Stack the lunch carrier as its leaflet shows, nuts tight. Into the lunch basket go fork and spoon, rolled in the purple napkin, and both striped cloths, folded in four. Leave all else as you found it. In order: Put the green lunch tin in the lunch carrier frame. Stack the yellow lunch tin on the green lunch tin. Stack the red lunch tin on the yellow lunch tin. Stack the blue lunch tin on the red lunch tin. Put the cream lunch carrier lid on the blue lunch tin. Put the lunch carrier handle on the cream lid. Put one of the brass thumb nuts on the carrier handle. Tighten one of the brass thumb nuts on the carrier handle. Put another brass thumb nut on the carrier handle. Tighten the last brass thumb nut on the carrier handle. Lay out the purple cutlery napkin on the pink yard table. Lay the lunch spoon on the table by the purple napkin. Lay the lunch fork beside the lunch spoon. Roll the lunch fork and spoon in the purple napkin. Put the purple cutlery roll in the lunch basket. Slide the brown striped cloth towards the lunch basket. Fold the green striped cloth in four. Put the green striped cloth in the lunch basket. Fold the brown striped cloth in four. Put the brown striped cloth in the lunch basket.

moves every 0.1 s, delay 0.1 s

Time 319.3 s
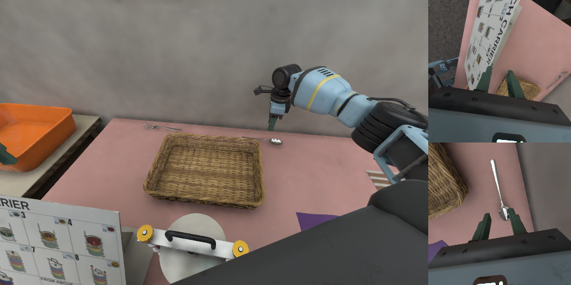C546 R560616387500600500527500596039e592558317 L407561293500600500494500600032e369512225 E482546

hold
hold
hold
hold
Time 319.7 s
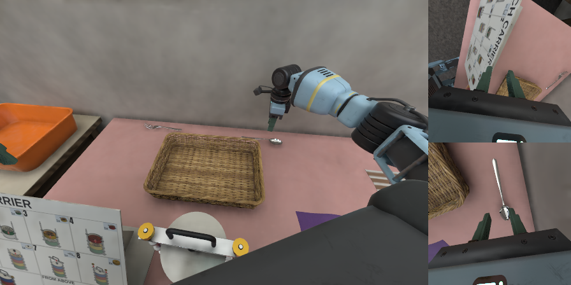C546 R560616387500600500527500596039e592558316 L407561293500600500494500600032e369512225 E482546

R500505501501500502500
R500511502501500504497
R500517503501500506500
R499521504503500508500
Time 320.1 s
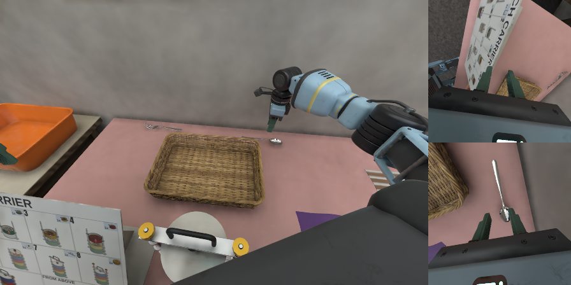C546 R560618387497600501527500596036e593559316 L407561293500600500494500600032e369512225 E482546

R499524503503500509500
R499523504503500509495
R499524503502500507500
R499523502501500505500
